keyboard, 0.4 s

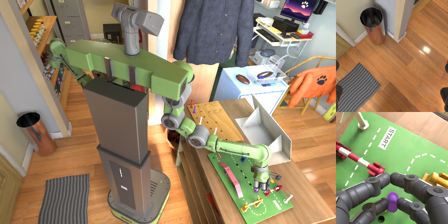R 574 1002 465, 32 91 -27, -64 0 -77, 0, tips 18 -8 146, 18 5 146, -18 13 147, -18 -11 147. L -697 778 1127, -41 87 28, 56 0 83, 126, tips 18 74 147, 18 -74 147, -18 -74 147, -18 74 147. Base. Camera 1093, 4 70 71, 100 -6 0

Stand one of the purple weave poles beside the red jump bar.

R> f1 z7 thumb 0 -9 1 index 0 12 1 middle 0 6 1 ring 0 -9 1
